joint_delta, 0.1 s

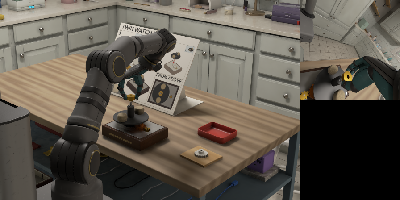R joints -24 38 -16 59 44 99 -113, 471 210 145, 0 0 -100, -56 83 0, 23, tips 13 21 104, 20 56 105, 5 57 105. Torso joints 476. Base. Camera -614 -857 732, 69 62 -37, 67 -74 0

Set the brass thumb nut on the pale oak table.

R500454482559516440568485t501515496i499493498m499492497 B500500500
